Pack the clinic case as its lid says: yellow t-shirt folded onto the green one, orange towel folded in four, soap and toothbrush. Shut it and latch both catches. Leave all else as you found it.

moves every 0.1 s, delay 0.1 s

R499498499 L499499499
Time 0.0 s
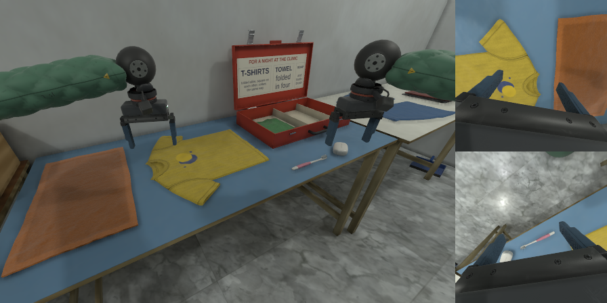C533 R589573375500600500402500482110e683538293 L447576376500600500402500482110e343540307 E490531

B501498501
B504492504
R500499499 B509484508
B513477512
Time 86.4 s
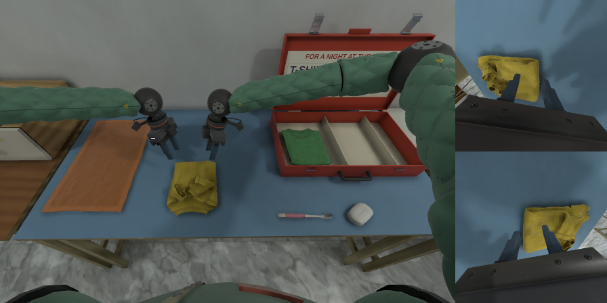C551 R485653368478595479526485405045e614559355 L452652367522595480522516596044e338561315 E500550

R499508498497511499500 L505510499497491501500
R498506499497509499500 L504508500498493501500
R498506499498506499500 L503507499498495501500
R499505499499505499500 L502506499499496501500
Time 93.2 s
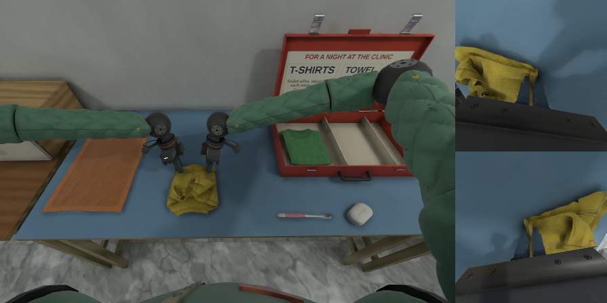C551 R483669361477595478506479402007e611569356 L456669360524595479504521598007e340570316 E500550

R501490496 L500490496
R501486495502500500500 L500486495501500500500
R501483494 L501483494502500500500
R502481493502501501500 L501480494
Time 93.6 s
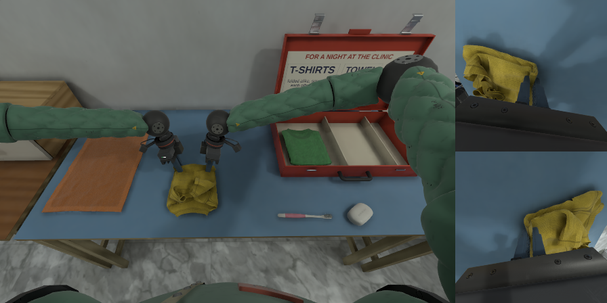C551 R483664359477595480506481402007e612565356 L456664358524595481504519598007e338568314 E500550

R501478493502501501500e500486501 L501478494502500501500
R500480494502500500500e488461507 L502480494e500497500
R500483494502500500500e475437510 L501483496502500500500e498494499
R499484495e466425508 L499485496e499493499
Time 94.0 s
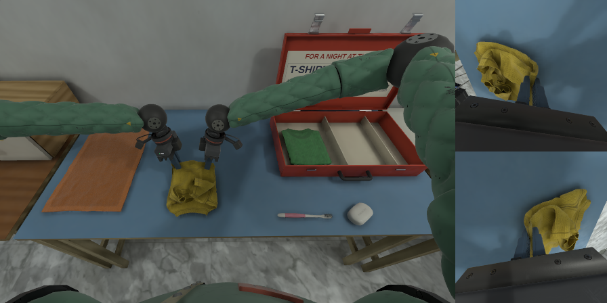C551 R482657357476595483505484401007e611555357 L456656357523596483504516599007e336565313 E500550

R501482496502500500500e462424503 L500483496501499500500e499493499
R503478497503501500500e464428497 L501478495502499500500e498493498
R503472496503501500500e466432492 L502472494503500500500e497491497
R503470495503501499500e470442489 L502470495503500500500e496490496
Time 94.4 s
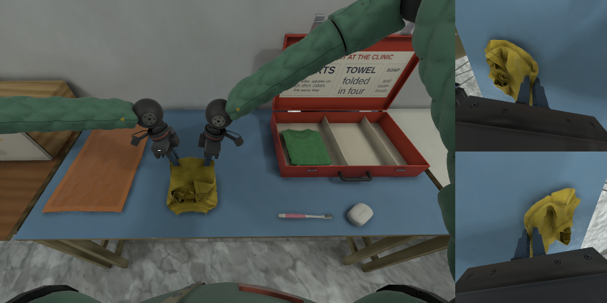C551 R483647355475596487504487401007e593512356 L456647355524596487503513599007e334560309 E500550

R502469495504501499500e473448486 L502469496504499500500e496489496
R502469495504501500500e477453484 L502469496504499500500
R502468495504501500500e481457482 L502468496504499500500
R502468497504501500500e486463482 L502468496504499501500
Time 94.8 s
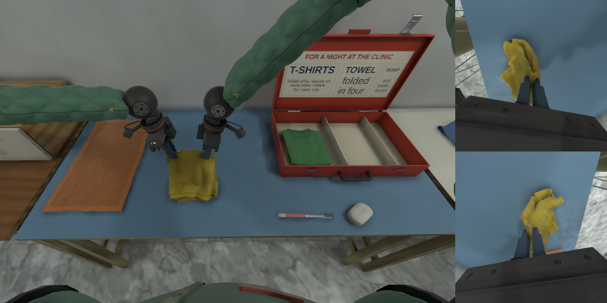C551 R484634354475597493502493400007e582487347 L457634354524597493502507600007e331554307 E500550

R502469496504500500500e490469483 L502469497504499501500
R502470497504500500500e494473484 L503470497504499500500
R503473497504501500500e498479486 L503472497503499500500
R504475498503501500500e502485488 L503475498503500500500
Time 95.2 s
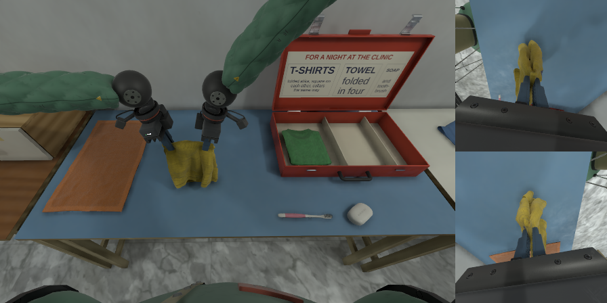C551 R484622353475597499501499400007e579471338 L457621353524597499500501600007e330549305 E500550

R505476499503501500500e506489490 L505476500503500500500
R506478500e511493492 L507478500502499500500
R509479501502500500500e514495493 L509479501502499500500
R513480502503500500500e518496493 L513480502502500500500
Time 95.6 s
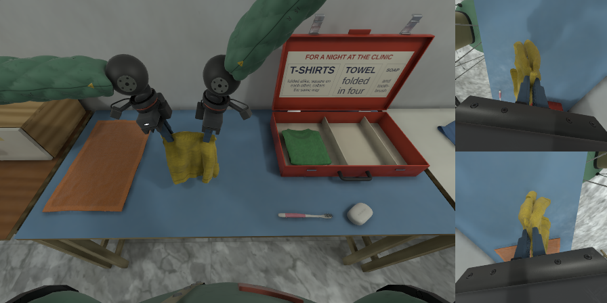C551 R487612353475597502500502400007e583464331 L460612353524597502499498600007e331545306 E500550

R516480503503501500500 L517479503502500500500
R519481504502501500500 L519480504503499500500
R521481505502501500500 L521482505
R524482506502500500500 L523482506502500500500
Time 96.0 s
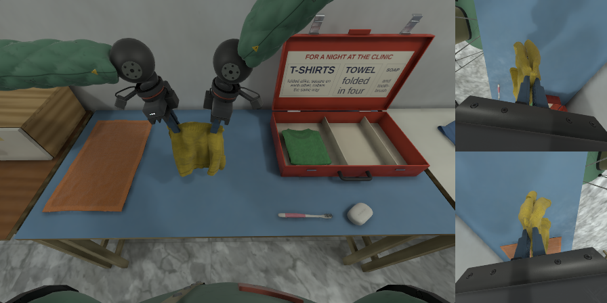C551 R494604356475597506499506400007e593460325 L467604356524597505499495600007e336541312 E500550

R524484506502500500500 L524483506502500500500
R524486506 L524486507502499500500
R522488506 L522488506
R520491506501500500500 L520490505501500500500e518494518
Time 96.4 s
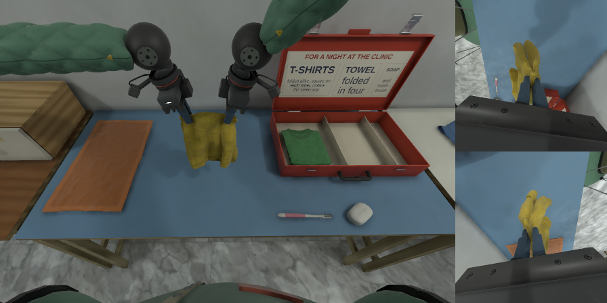C551 R504598359475597507499507400007e605460320 L477598359524597508498493600007e343538321 E500550

R518492505 L518492505e516495516
R515493503501501499500 L515493504501500500500e513496513
R512495503 L512494502
R509496502501500500500 L509495501
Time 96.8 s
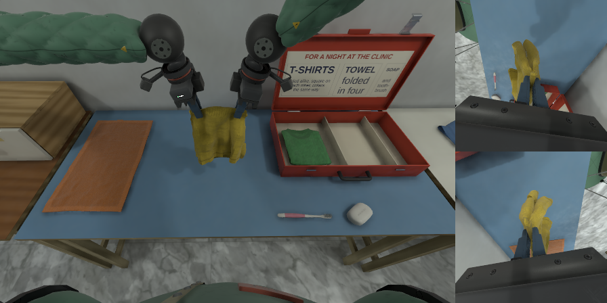C551 R510596361476597508498508400007e611460317 L483596361524597508498492600007e348535326 E500550

R506497501 L506497501
hold
hold
hold
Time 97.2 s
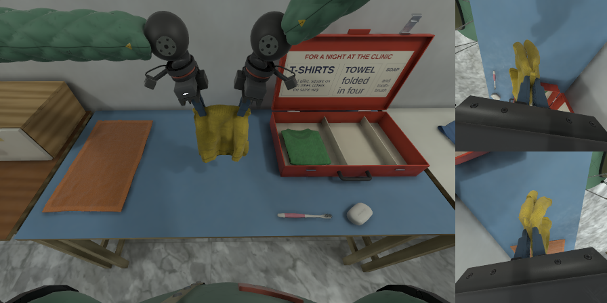C551 R511595362476597508499508400007e613461316 L485595361524597508498492600007e349535327 E500550

hold
hold
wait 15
R502499499
R504498500 L503498500501500500500
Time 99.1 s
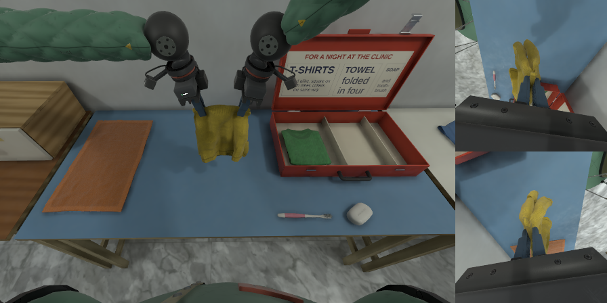C551 R511595362476597508499508400007e613460316 L485595361524597508498492600007e350535327 E500550

R505498500501500500500 L505498501e505494504
R507498501 L508498501e511472504
R508497502 L509497501e515453502
R511496503501501500500 L511496503501500501500e520446502
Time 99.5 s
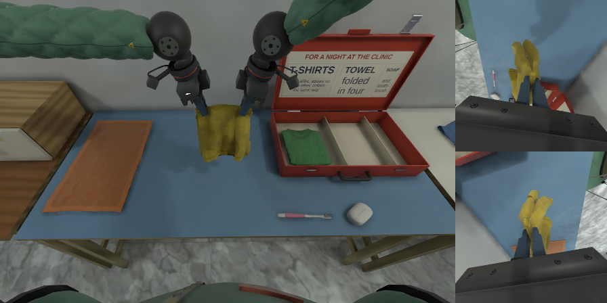C551 R513595362476597509499509400007e615461315 L487595362524597509498491600007e352529328 E500550

R512497503502501500500 L512496504502499501500e524448502
R513497504 L512496505e526453502
R514496506501500500500 L513495505501500500500e528458503
R517496507502500500500 L516495507502500500500e533459504
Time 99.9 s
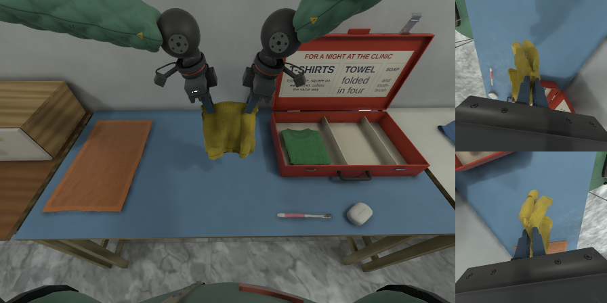C551 R518594365476596511498510401007e621462313 L491594365524597511497490599007e364500328 E500550

R518496507 L518496507e535462505
R520495507502501500500 L519496507502499500500e537466505
R521495508e520513498 L521495509e539469505
R522496509502501500500e528522500 L522495510502499500500e540473506
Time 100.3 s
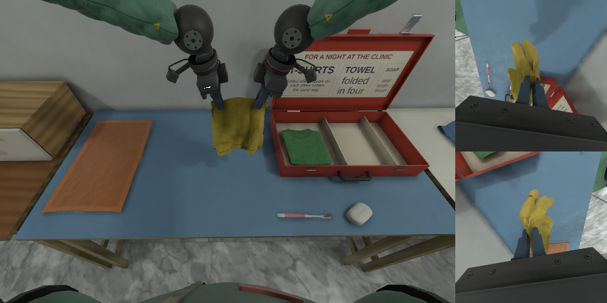C551 R526593368476596513497513401007e629464309 L499593368524596513497488599007e380483328 E500550

R523496511e534529501 L523495510e540478506
R525495512503500500500e539536500 L525495511503500500500e540481507
R525495512503500499500e541542500 L526495511503500500500e539485508
R526495512503501499500e541545499 L526495513503499500500e539488508
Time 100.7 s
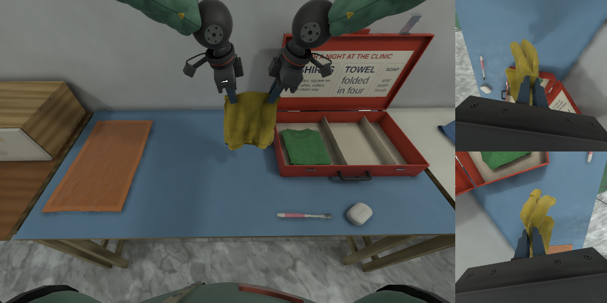C551 R536591374476596516497515401007e646477307 L510591374523596516496485599007e396472329 E500550

R526496513e538546498 L525495513e538492508
R525496513502501500500e534546498 L525496513502499500500e536495509
R524496513503501500500e530545497 L524496513503499500500e534498509
R524496513e527545497 L524497513e533500509
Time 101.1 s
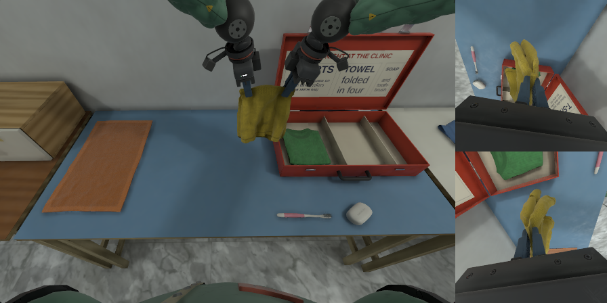C551 R548590380476595519496518402007e662496303 L521590380523596518495482598007e411467330 E500550

R523497513502500500500e523541497 L523497512503500499500e531502510
R523498514503501500500e516529496 L523497513e530504511
R523498513 L523498513502499500500
R523498513502501500500 L523498514503499500500
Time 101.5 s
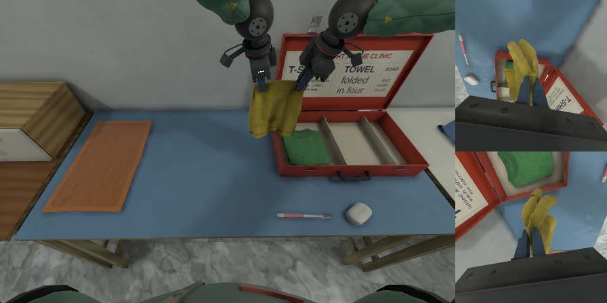C551 R558590386476595522495521402007e670509299 L532590386523595521494479598007e424466332 E500550

R523498514503501500500 L523498514
R524498514e510521496 L524498514502500500500e528512512
R524498514503500499500e510522496 L524499514503499500500
R525499514 L525500514
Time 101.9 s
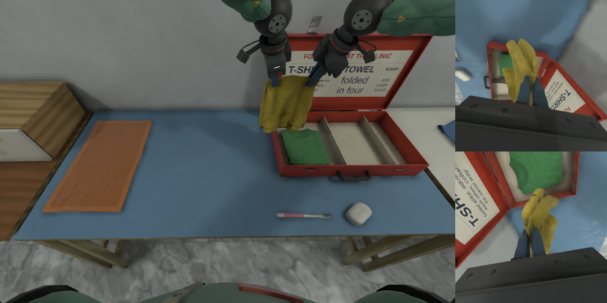C551 R569589393476594524494524403007e675516295 L543590393523594524494477597007e435467335 E500550

R524499515502501500500 L524499514502500499500
R523499515503501500500 L522499515503500499500
R522499515 L522499515503499500500
R522499514502501500500 L521499514502499500500
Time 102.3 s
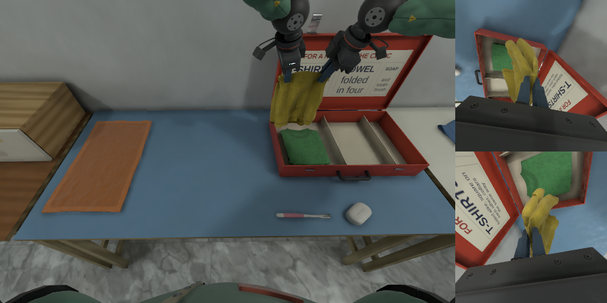C551 R580590400476593528494527404007e677519292 L553590400523593527493473596007e445471337 E500550

R522500514502501500500 L521500514502499500500
R519500513502500499500 L519500514502500500500
R518499514502501499500e499503504 L518500514502500500500
R516500513502501500500e498502505 L515500513502499499500
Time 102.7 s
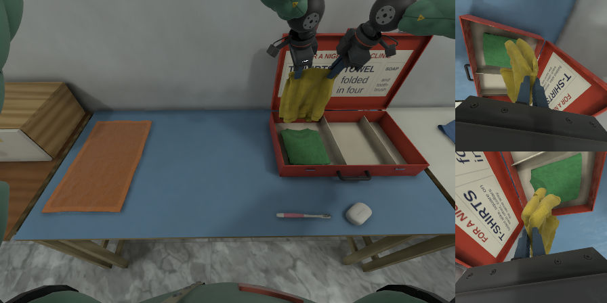C551 R590591406477593530493529404007e678522290 L562591407522593529493472596007e452475340 E500550

R514500513502500500500 L514500512503499499500
R512500511502500500500 L511500512
R510501511502501500500 L510501511
R508504511 L507504512501500500500
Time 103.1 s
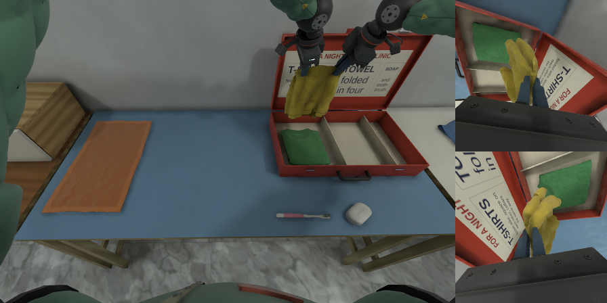C551 R596592412477592532493531405007e679523291 L569592413523592532491469595007e458479342 E500550

R506506512 L506507511502500500500
R505509511502500499500 L505510510
R505512509 L504512509
R503513507 L503512508
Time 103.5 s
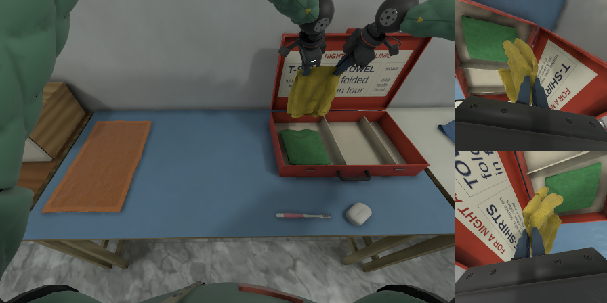C551 R599596418477592533493532406007e678525293 L572596418523592533492468594007e462485345 E500550

R502512506 L502512507501499500500
R501511505e494504512 L500511505
R500509504e494502511 L499509503501500500500
R499507502 L498508502
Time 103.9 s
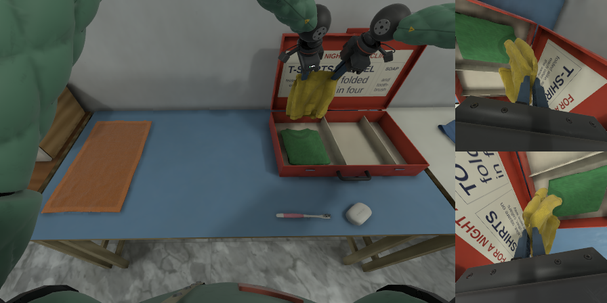C551 R600602421477591533493533406007e676525295 L573602421522592533491468594007e464489346 E500550

R498507501 L498508502
R499507501 L499507501
R499506502 L499506501
R499505501 L499506501
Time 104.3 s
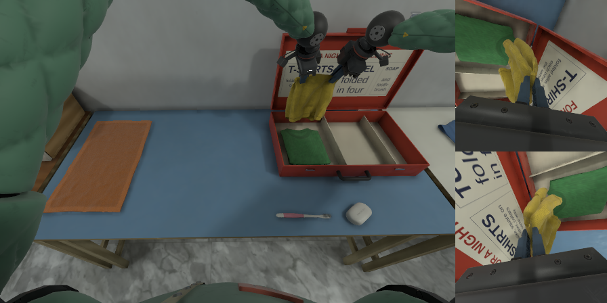C551 R600606422477591534493533406007e676526297 L573606422522592533491468594007e465491347 E500550

R499504500 L498505500
R499504499 L498503499
R499503499 L499502499
R499501499 L499502499
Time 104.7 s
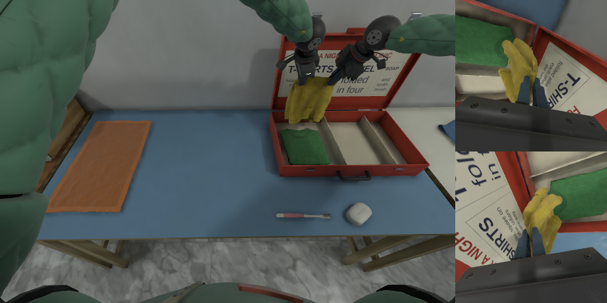C551 R600609423477591534493533406007e676527298 L573609423522592533491468594007e466492348 E500550

R499500499 L499501499
hold
hold
hold
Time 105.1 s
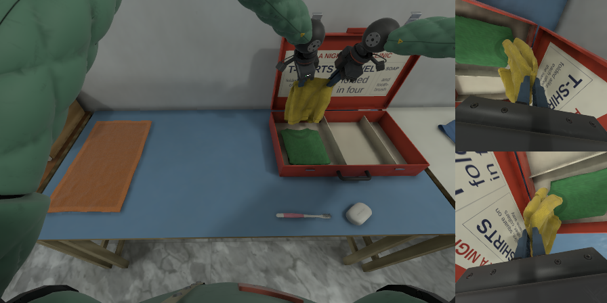C551 R600610423477591534493533406007e675527298 L573610423522592533491468594007e466493348 E500550

hold
hold
R497497499 L497498498
hold
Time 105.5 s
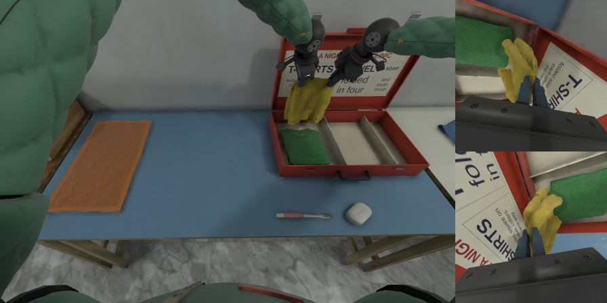C551 R600610423477591534493533406007e675527298 L573610423522592533491468594007e466493348 E500550

hold
L498498499
hold
hold
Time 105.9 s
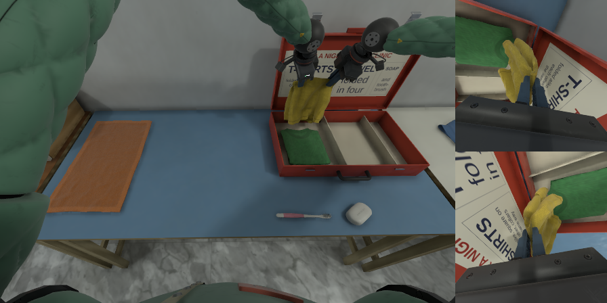C551 R600610423477591534493533406007e675527298 L573610423522592533491468594007e466493348 E500550

hold
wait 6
R498498499 L497498499 B500499500
R496498499 L496498498 B500498500
R495498499 L495498498 B500496500
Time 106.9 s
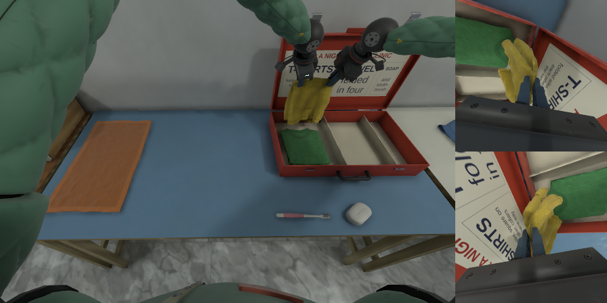C551 R599610423477591534493533406007e675527298 L572610423522592533491468594007e465492348 E500550

R495498498 L494498499 B500495500
R494498498 L493498499 B500494500
R492498499 L492498499 B500493500
R491498499 L490497499 B500492500
